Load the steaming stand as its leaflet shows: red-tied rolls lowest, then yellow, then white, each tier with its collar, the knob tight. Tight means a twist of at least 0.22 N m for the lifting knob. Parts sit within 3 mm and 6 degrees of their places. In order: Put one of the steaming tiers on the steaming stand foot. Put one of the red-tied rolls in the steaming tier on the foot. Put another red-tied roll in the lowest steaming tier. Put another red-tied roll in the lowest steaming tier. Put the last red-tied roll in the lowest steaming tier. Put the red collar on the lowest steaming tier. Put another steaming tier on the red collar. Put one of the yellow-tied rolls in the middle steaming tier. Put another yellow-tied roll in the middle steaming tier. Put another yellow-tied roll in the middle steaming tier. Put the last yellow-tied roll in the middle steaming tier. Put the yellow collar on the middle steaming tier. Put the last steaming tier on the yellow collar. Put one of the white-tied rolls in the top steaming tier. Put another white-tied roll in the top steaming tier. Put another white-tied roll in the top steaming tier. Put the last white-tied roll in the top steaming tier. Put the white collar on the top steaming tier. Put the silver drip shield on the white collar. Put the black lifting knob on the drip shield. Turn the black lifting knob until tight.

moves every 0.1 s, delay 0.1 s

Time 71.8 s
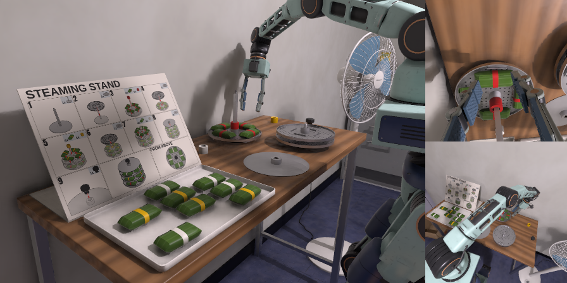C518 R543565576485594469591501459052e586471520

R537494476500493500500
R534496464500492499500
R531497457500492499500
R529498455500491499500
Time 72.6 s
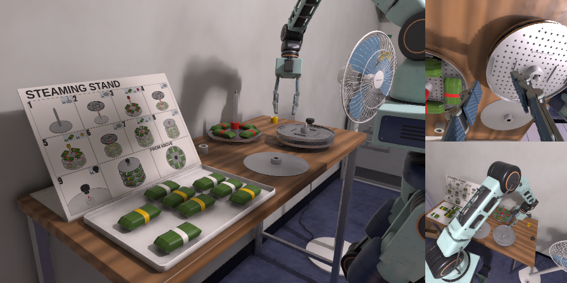C518 R570563548492594468598501479052e593440505

R533505471
R524508483499499500500
R513510493
hold
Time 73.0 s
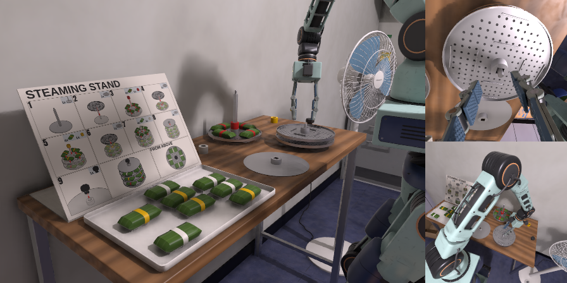C518 R583565535493594467599501483052e598434501

R501502500
hold
hold
R500506500
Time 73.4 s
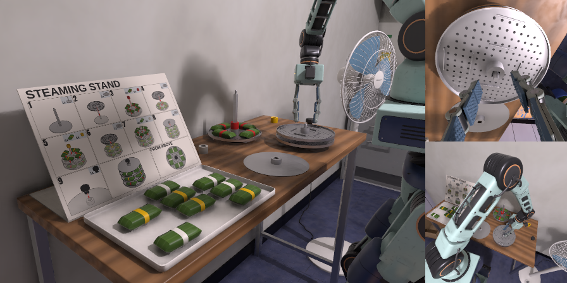C518 R584567535494594467599501484052e599434502

R501512500
R501516500
R500515500
R500511500
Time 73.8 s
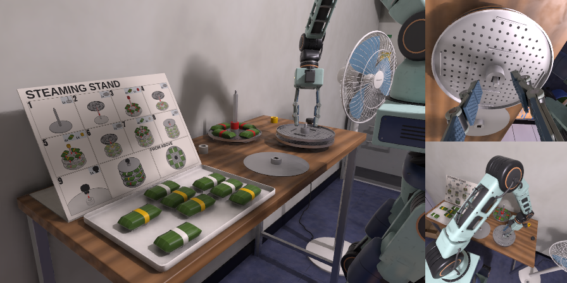C518 R585572535494594466599500484052e598438505

R500506501
R500503500
hold
hold
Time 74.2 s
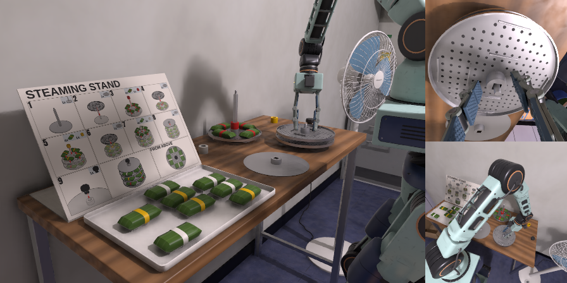C518 R585575535494594467599501484052e598439506

R500499500500500500469
hold
hold
hold
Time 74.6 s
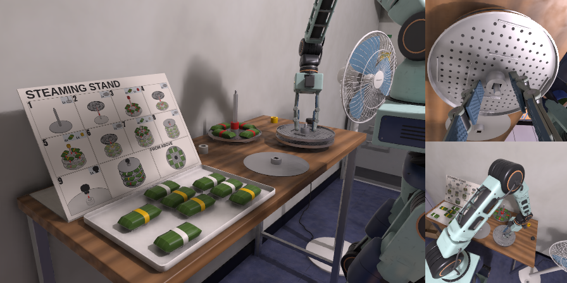C518 R585575535494594467599501484034e598439506

hold
hold
hold
hold
R500494500
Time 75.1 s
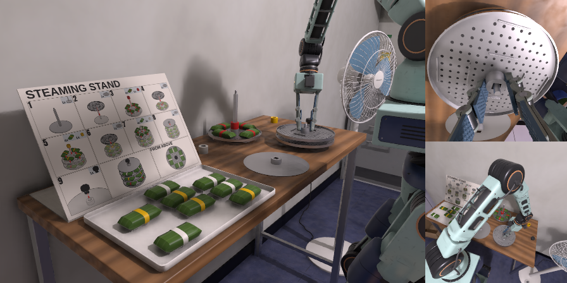C518 R585575535494594467599501484030e598439506

R500485500
R500474500
R498465501
R492458502
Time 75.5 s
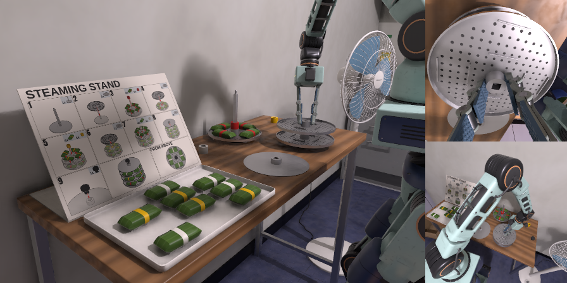C518 R584565535494594467599501484030e599433500

R486455504500500499500
R476458507
R466462510
R459467512
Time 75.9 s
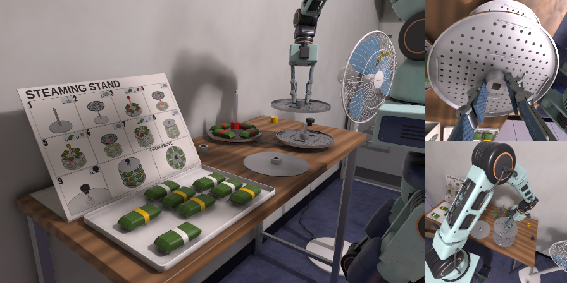C518 R576548537495594467599500483030e599428494

R457472513
R454476513
R452480514
R452485514
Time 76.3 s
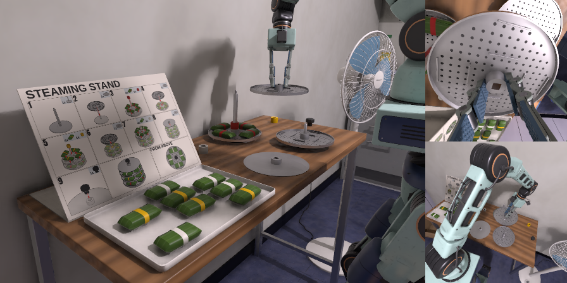C518 R555536543495594467599499484030e591432494

R450487514
R449491514
R450495515
R455503514
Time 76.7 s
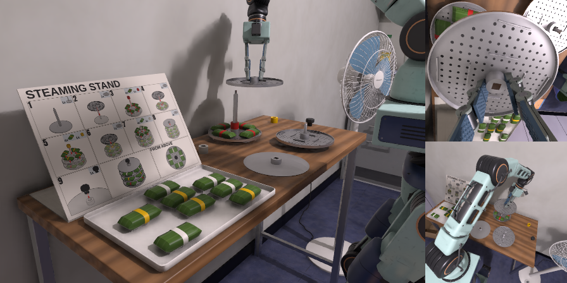C518 R533531549495594466599499484030e581444500

R464510511
R478513506
R491513503
R499508501
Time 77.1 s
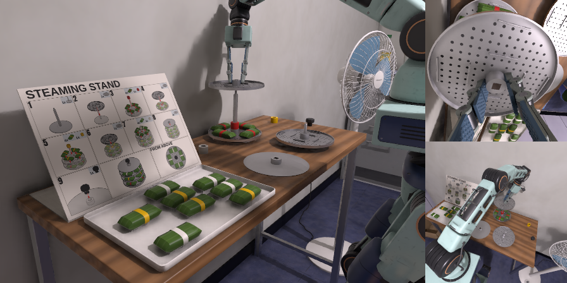C518 R522537552495594467599500483030e575455505

hold
hold
hold
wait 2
R501504499
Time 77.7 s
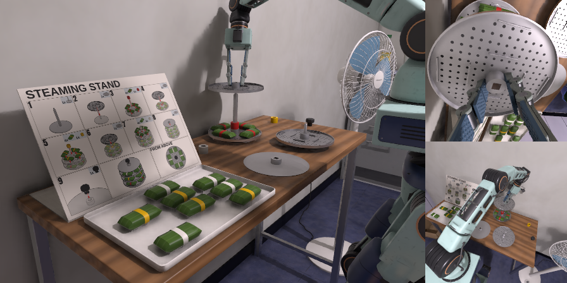C518 R522537553494594467599500483030e575454505

R501509499
R500513500
R500516500
R500525500
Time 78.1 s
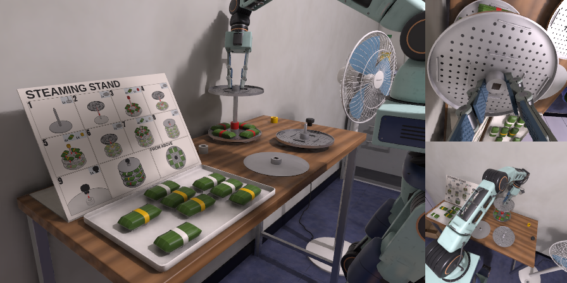C518 R522542552494594467599500483030e575456505

R500532500500500501500
R500536500
R501537500
R500535501
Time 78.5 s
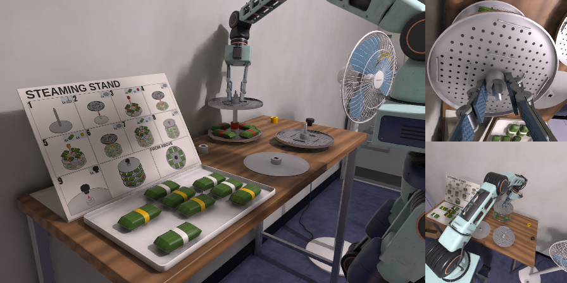C518 R522556552493594466599501483030e573462508

R500531501
R500522500
R500512500
R500505500
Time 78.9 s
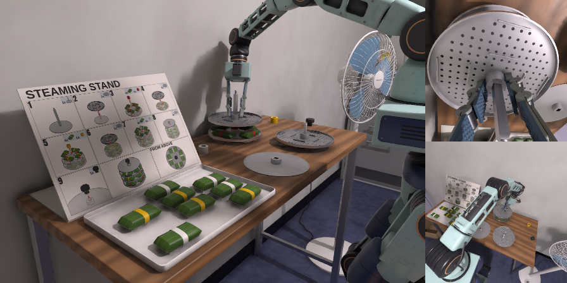C518 R522568552493594467599501483030e572467509

R500503500500500500515
hold
hold
hold
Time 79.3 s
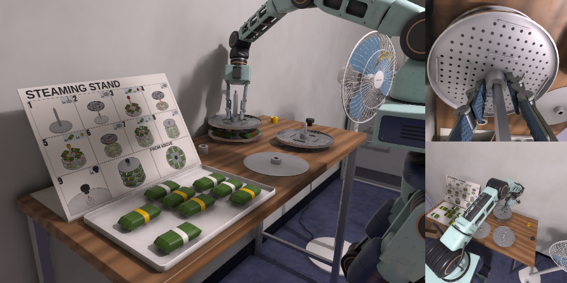C518 R522570552493594467599501483038e572467509

hold
hold
R500494500
R500486500
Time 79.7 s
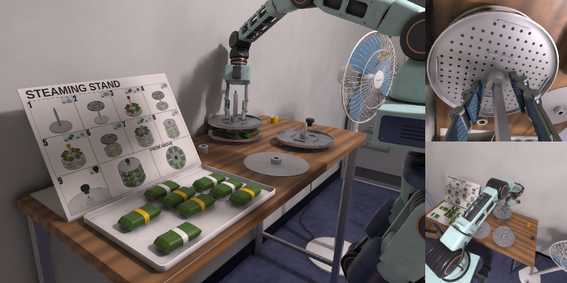C518 R522569552493594467599501483045e572467509

R500476500
R500471499
R500476495501496499500
R499485489503491499500
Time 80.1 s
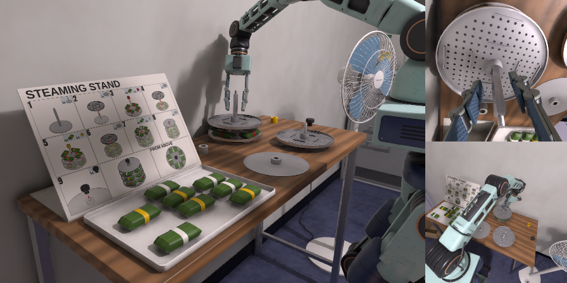C518 R522558552494594467599501485045e573461507

R497494477504487499500
R496498466504484500540
R493502455505483500540
R492504451505484500540
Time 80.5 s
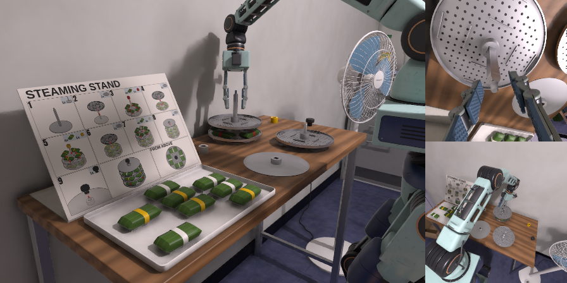C518 R520557538501596474600501508053e570450496

R490504449505485500540
R490505448504485500532
R488506447504485501500
R487506449504487501500
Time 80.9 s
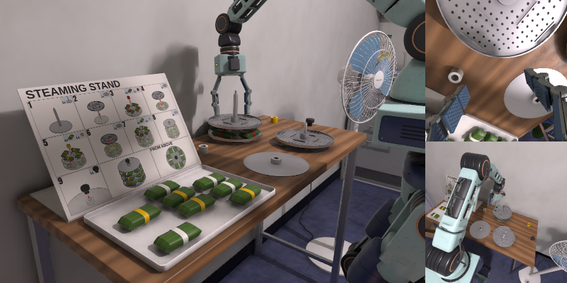C518 R516559515505598481595501530098e568440483

R487506450503487501500
R487507449503487501500
R486507449503488502500
R484507449503488502500
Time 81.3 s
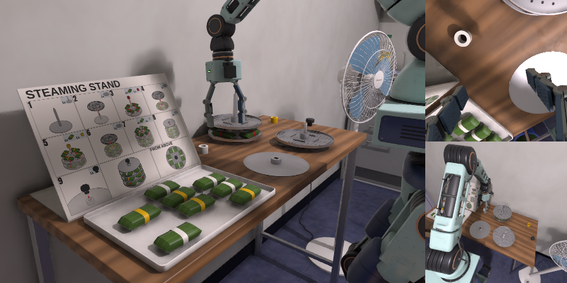C518 R511562495506599487589500546098e566437474

R483507450503488502500
R483508449503488502500
R483508450503489502500
R482508450502489502500
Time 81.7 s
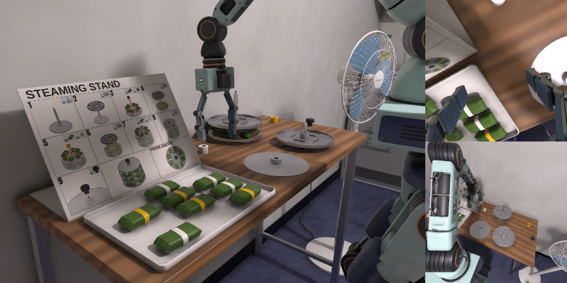C518 R504565473505600493579500561098e563435462

R481508451502489502500
R481509452502489503500
R480509451502489503500
R479509452502489503500
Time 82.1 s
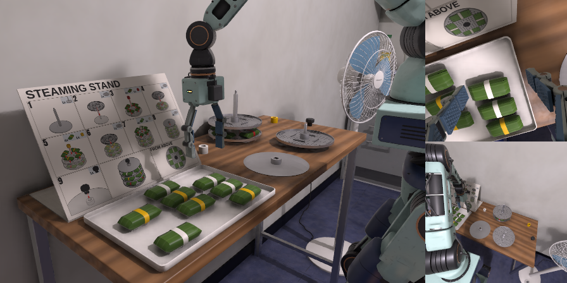C518 R496569452502600497568500574098e558438451

R478510452502490502500
R478510454501493502500
R478511457501496502500
R480511463
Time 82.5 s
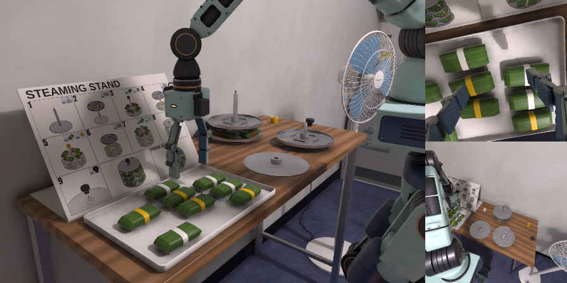C518 R485574429500600500557500582098e551446437

R486511474
R493510487
R497506495
hold
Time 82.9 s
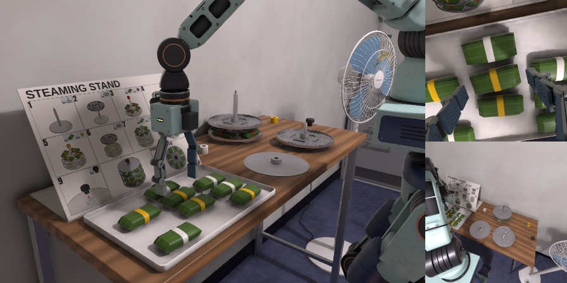C518 R481578421499600500557500582098e548452432

hold
hold
hold
hold
R500506501
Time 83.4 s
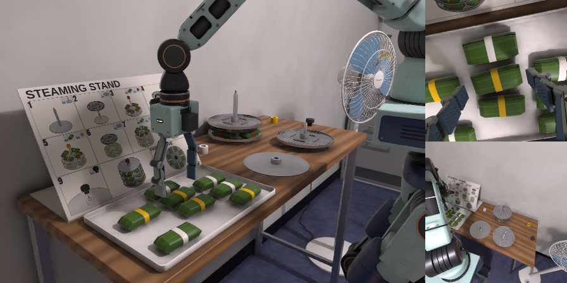C518 R481578421499600500557500582097e548451432

R500512501
R500517500
R500517500
R500512500
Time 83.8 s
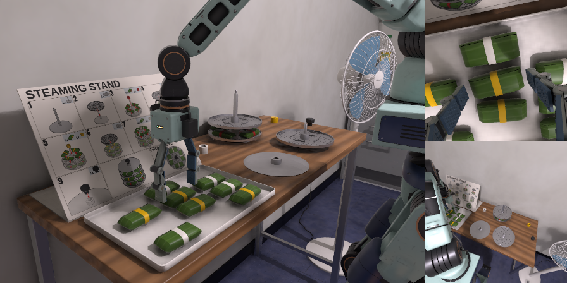C518 R481583421499600500557500582098e546455432

R500506500
R500503500
hold
hold
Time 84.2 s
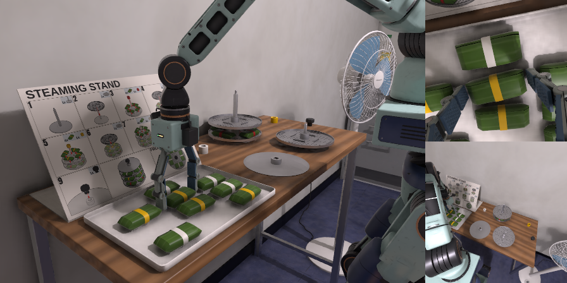C518 R481586421499600500557500582098e545456432

R500499500499500500488
hold
R500500500500500500500
hold
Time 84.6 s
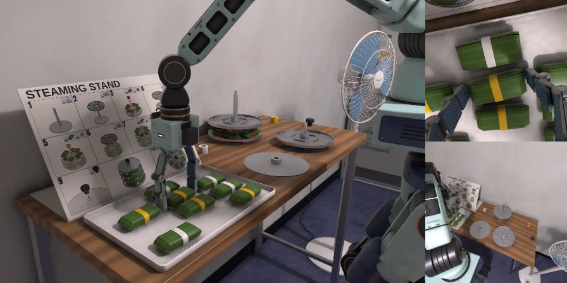C518 R481586422499600499557501582091e546456433

hold
hold
R500494500500500500495
R500487501500499500500
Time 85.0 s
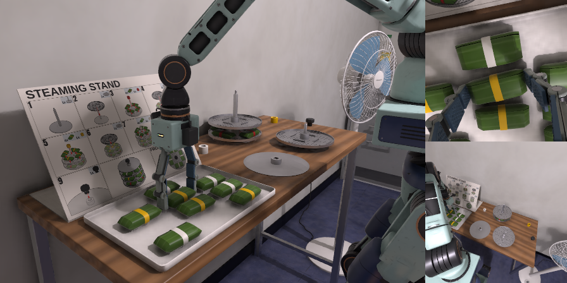C518 R481586421499600499557501582089e546456432

R501480503500496500500
R503477508500492499500
R505476520500487499500
R508478532500483500500
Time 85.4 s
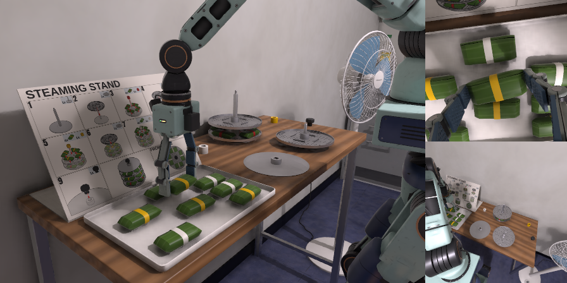C518 R482576426499600500547501588089e549449436

R511481542500482500500
R512483547500483499500
R513486550500483499500
R514489551500483499500
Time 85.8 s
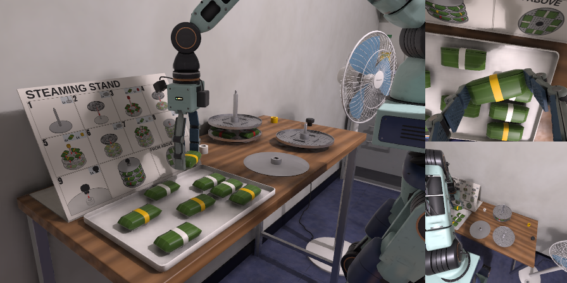C518 R486569443499600500525501597089e553443446

R514491552500484500500
R513492552500485500500
R514493553500485499500
R514494553500485499500
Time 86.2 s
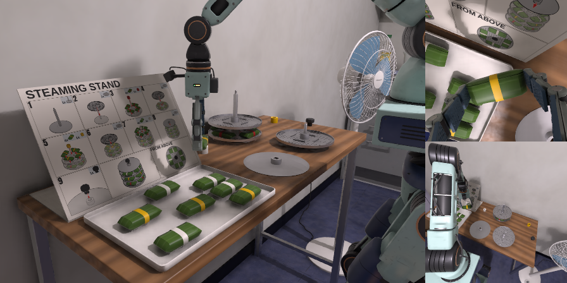C518 R492565466499600500501500600089e559438460

R513495552500485500500
R514495552501485500500
R514496553501485500500
R514497554500484500500
